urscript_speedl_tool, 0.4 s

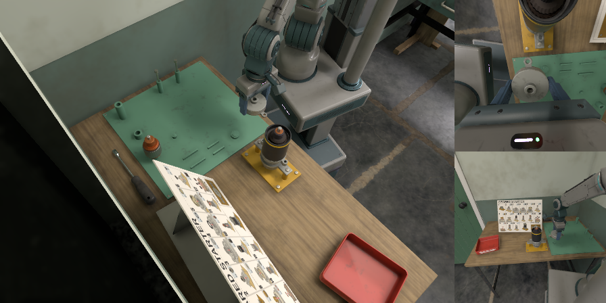R 88 770 630, 0 100 0, -78 0 -63, 72. Camera 910, 1 86 52, 100 -1 0

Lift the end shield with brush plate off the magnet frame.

speedl(in_tool([-0.047, -0.013, 0.074, 0.00, 0.00, 0.00]), a=5)
rq_move(112)
